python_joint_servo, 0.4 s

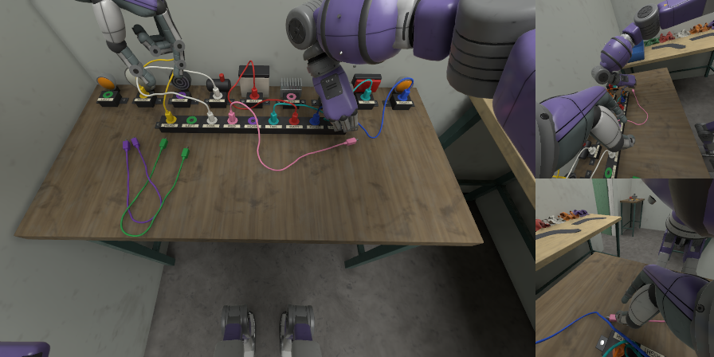R joints 116 12 -117 56 104 -109 -132, 519 -196 88, 13 -50 -86, -99 -9 -10, 8, tips 15 31 124, 15 63 125, 6 43 73, -10 40 66. L joints 127 62 -92 105 124 -67 -21, 451 159 264, -23 -11 -97, -42 91 0, 15, tips 15 -26 124, 15 -68 125, 6 -43 74, -10 -40 66. Torso joints 421. Base. Head 0 62. Camera 155 0 483, 47 0 -88, 0 -100 0
right.servo_j([2.020, 0.215, -2.038, 0.986, 1.815, -1.900, -2.297])
right.gripper.move(0.008)
right.move_thumb(0.015, 0.031, 0.124)
right.move_index(0.015, 0.063, 0.125)
right.move_middle(0.006, 0.043, 0.073)
right.move_ring(-0.010, 0.040, 0.066)
left.servo_j([2.225, 1.080, -1.600, 1.826, 2.159, -1.168, -0.374])
left.gripper.move(0.015)
left.move_thumb(0.015, -0.026, 0.124)
left.move_index(0.015, -0.068, 0.125)
left.move_middle(0.006, -0.043, 0.074)
left.move_ring(-0.010, -0.040, 0.066)
torso.move(0.421)
base.move(0.000, 0.000, 0.000)
head.move(0.001, 1.080)

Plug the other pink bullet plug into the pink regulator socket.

right.servo_j([1.934, 0.065, -2.138, 0.898, 1.677, -1.941, -2.402])
right.gripper.move(0.010)
right.move_thumb(0.015, 0.029, 0.125)
right.move_index(0.015, 0.066, 0.126)
right.move_middle(0.007, 0.043, 0.074)
right.move_ring(-0.010, 0.040, 0.067)
left.servo_j([2.224, 1.080, -1.600, 1.826, 2.159, -1.167, -0.374])
left.move_middle(0.006, -0.044, 0.074)
left.move_ring(-0.010, -0.041, 0.066)
